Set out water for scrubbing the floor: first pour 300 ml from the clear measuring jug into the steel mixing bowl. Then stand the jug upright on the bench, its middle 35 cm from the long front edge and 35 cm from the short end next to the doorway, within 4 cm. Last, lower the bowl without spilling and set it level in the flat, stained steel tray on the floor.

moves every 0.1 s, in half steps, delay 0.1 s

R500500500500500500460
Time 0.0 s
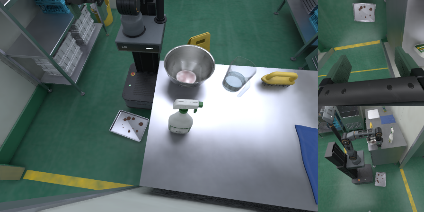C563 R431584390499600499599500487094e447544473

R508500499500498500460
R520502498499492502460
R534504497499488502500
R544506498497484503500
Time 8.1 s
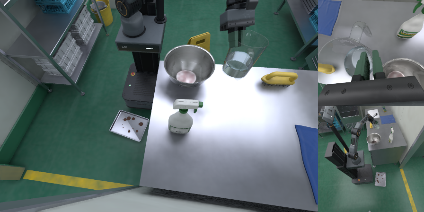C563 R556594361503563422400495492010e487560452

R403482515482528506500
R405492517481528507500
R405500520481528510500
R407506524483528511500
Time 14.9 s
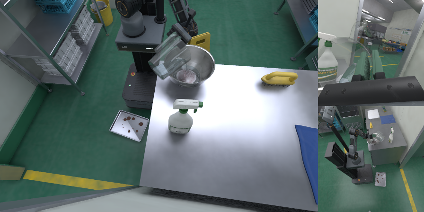C563 R504608382448469420430462561010e486558454

R482502487516500477500
R480500486519500474500
R479496485520500473500
R479490485520500473500
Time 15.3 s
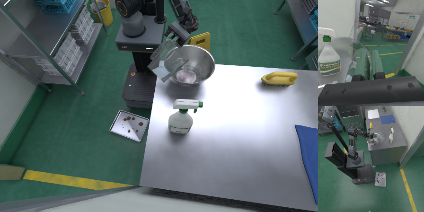C563 R500609379444490417424467555010e479554458

R480486486520500473500
R485482490518500473500
R486480491516500474500
R491480492514500480500
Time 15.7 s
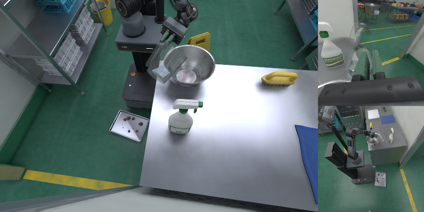C563 R497606376445515418418475551010e470549463

R492482494510500485500
R497490497505500491500
R498494499
R500498500
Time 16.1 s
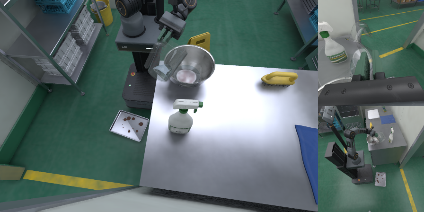C563 R495603375447526419415479549010e467548465

R500498500500500500500
hold
hold
R500500500
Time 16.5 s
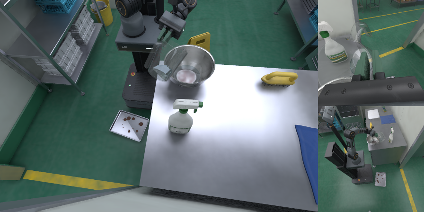C563 R495603375447526419415479549010e467548465

hold
hold
hold
R510496498500500500500
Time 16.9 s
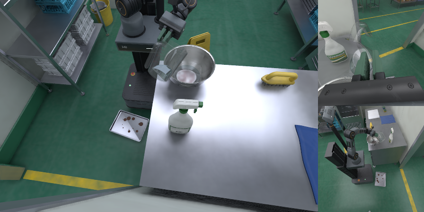C563 R495603375447526419415479549010e467548465

R521494494503498500500
R539490488505496497500
R555486481505492494500
R574484474506488490500
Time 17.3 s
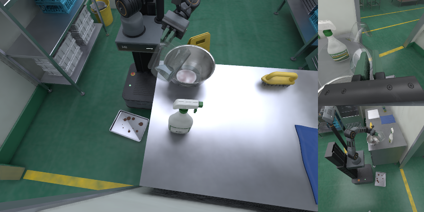C563 R503601373450530419413479546010e470549463

R588482464510484485500
R595482455514482483500
R598484449517478483500
R599492442518476481500
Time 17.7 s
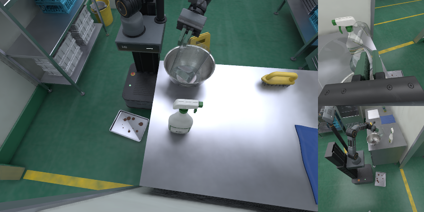C563 R520598365462542418407485535010e478553457

R595496436520476480500
R589506434520476483500
R584514432521478484500
R578528429520478485500
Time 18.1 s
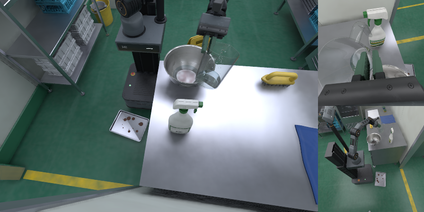C563 R540599351483559421402493516010e488564446

R569540427519480487500
R551550433515482489500
R535556440513484490500
R518568447512484492500
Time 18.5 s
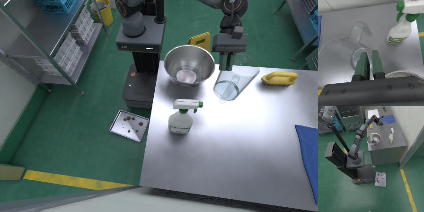C563 R553608337499570429400500502010e496584432

R504584451514484493500
R495592459514486493500
R490596465512488495500
R492586472507490495500
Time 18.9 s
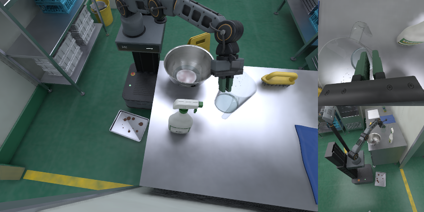C563 R554626327510577437401505491010e496599423

R497572479503492497500
R497552487
R500540494
R498524499500500500500
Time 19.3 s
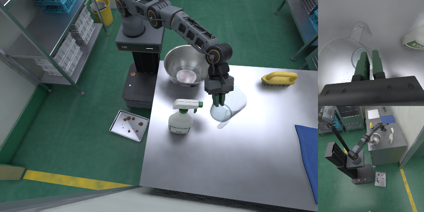C563 R554641323513578439401506487010e495604421

R500514500
R500508500
R500508500
hold
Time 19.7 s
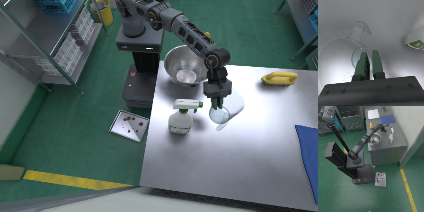C563 R554644323513578439401506487010e495604421

hold
R500500500
hold
hold
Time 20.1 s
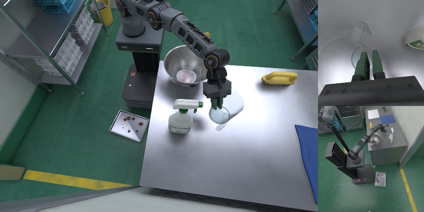C563 R553645323513578439401507487010e495604421

hold
hold
R500498500
hold
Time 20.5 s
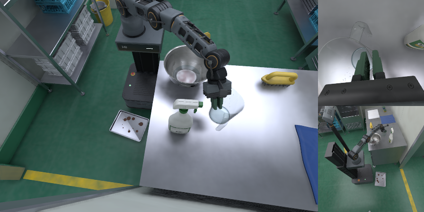C563 R553645323513578439401507487010e495604421

hold
hold
R500500500500500500530
hold
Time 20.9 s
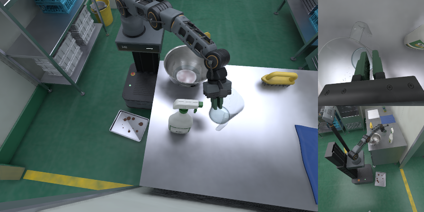C563 R553644323513578439401506487010e495604421

hold
hold
hold
hold
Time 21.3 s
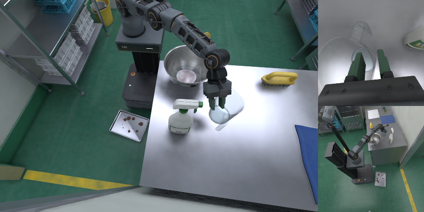C563 R553645323513578439401506487038e495604421

hold
hold
hold
hold
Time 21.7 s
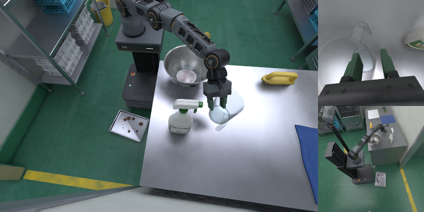C563 R553645323513578439401506487040e495604421

R499494504500500500510
R498484509
R497466519
R498452530502500501500
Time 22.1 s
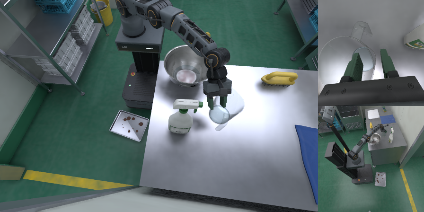C563 R553642324513578439401506487040e495598422

R501440555503498505500
R503442581506496515500
R506452607509492526500
R511470627514488536500
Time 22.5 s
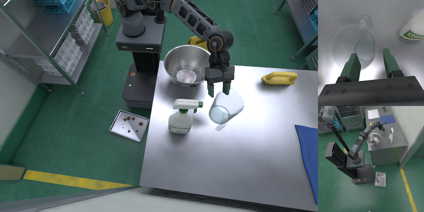C563 R554630338509581442401500485050e494581432

R513484637518486541500
R515492641518486541500
R516500639518486541500
R516508636518486541500
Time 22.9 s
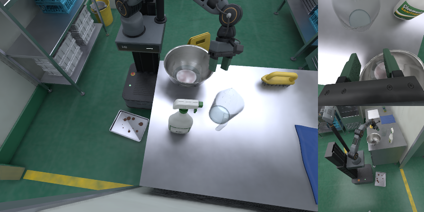C563 R557627371488587453409471471050e497572445

R514516635518488541500
R513522634516488540500
R511528624516488537500
R509534607514488533500
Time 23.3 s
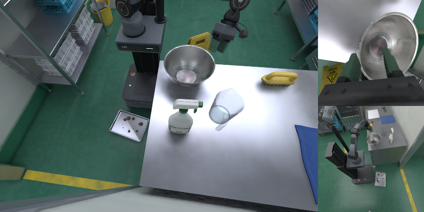C563 R560631396469586460421453460050e502571455

R504540579512490529500
R501540555510494522500
R498534530507496514500
R497524513504498508500
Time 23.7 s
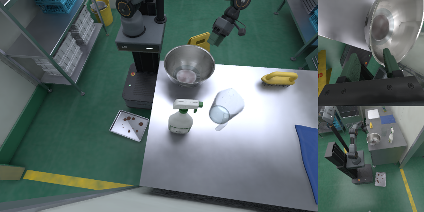C563 R561639411456582464433443452050e507575459

R497514503
R498504499502500501500
hold
hold
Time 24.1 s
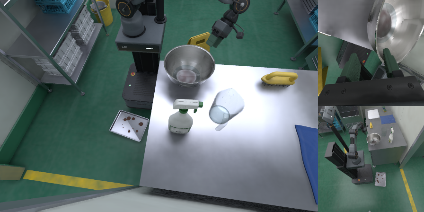C563 R561641412454581465435442450050e508576459

R495506496
R489514491
R480528483
R474540478
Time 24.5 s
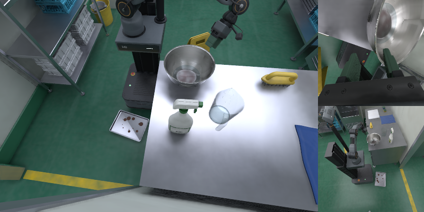C563 R559643411454581465435442450050e507575458

R472546477
R472544477
R476540479
R479534485
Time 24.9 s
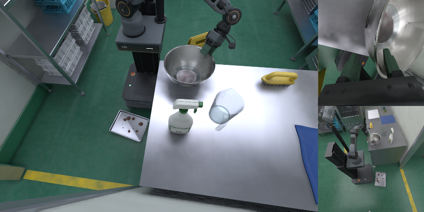C563 R553653406454581465435442450050e506576455

R483526489
R488518493
R495508496
hold
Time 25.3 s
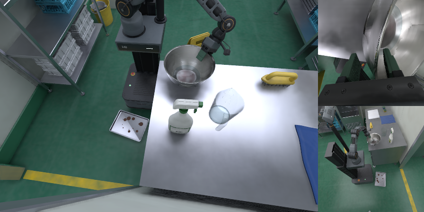C563 R550658404454581465435442450050e506576454

R500500500
R500500500500500500460
R500500500500500500460
R500500500500500500460
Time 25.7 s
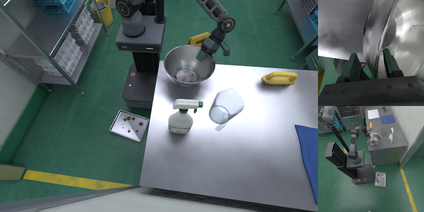C563 R550658403454581465435442450050e506577453

hold
R500500500500500500460
R500500500500500500462
hold
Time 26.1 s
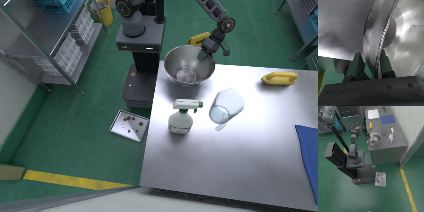C563 R550658403454581465435442450025e506577453

hold
hold
hold
hold
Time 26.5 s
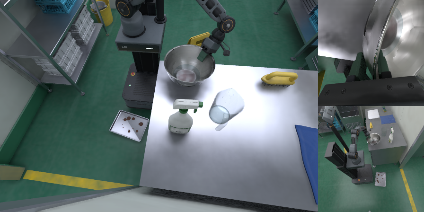C563 R550658403455582465435443450025e506576453

hold
R497490500
R494480500
R486462498497502503500
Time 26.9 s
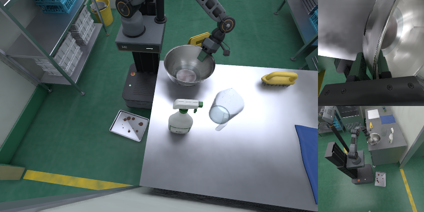C563 R550657404455583466435444450025e505575454

R476448498496504505500
R450440497496506505500
R424444497496510505500
R405456495496512505500
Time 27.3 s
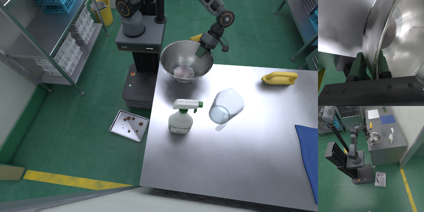C563 R542647403454582467433443452025e497566455

R396474493496512505500
R390488494498512506500
R387498494498512506500
R389508495498514506500
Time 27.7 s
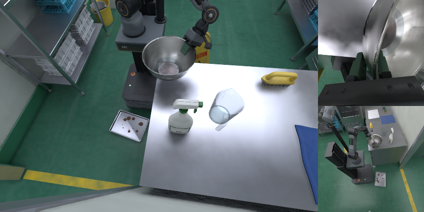C563 R520644402451582471429443458025e483556457

R390514494498514506500
R392522495498512506500
R395530495498512506500
R397536495498512506500
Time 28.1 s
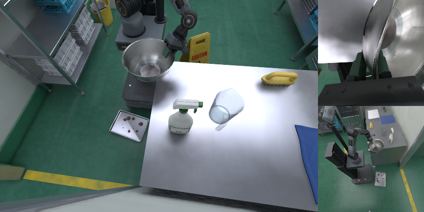C563 R496648401449582475425443465025e474552457

R399542493498514506500
R404548493498514506500
R406556494498512506500
R413562495499512504500
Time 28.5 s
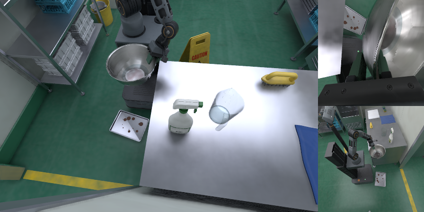C563 R475659399447582480422443472025e469553452

R416568494500512506500
R423574492499512507500
R428578492499512507500
R433584493498514506500
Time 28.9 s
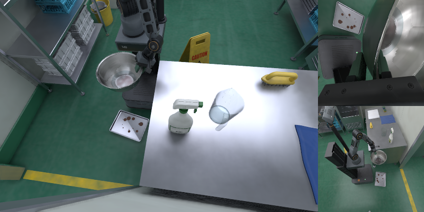C563 R457675397445582485420443479025e468560438

R438588493498514506500
R445592493500512506500
R450594492500512506500
R454596493499512504500
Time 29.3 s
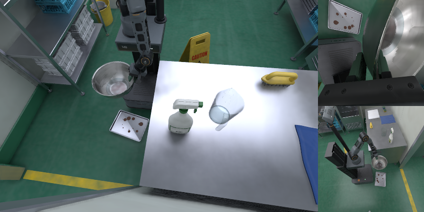C563 R444695396444582490419443486025e465574421

R460598492498512506500
R465600492499512507500
R470604493500510506500
R473606495499508504500
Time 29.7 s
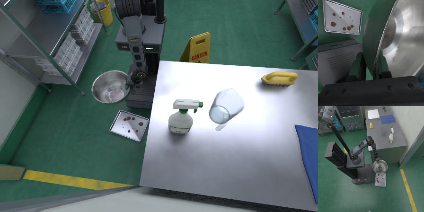C563 R436717394443582495418443493025e461595409

R476604498499506504500
R480604499
R484606500
R487608503
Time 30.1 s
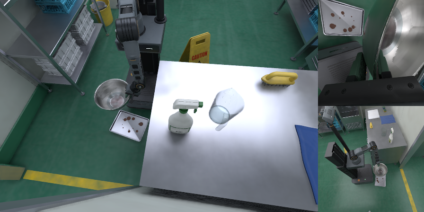C563 R430743393444582497418443496025e457617404

R490606502
R492604504
R495594503
R497576503
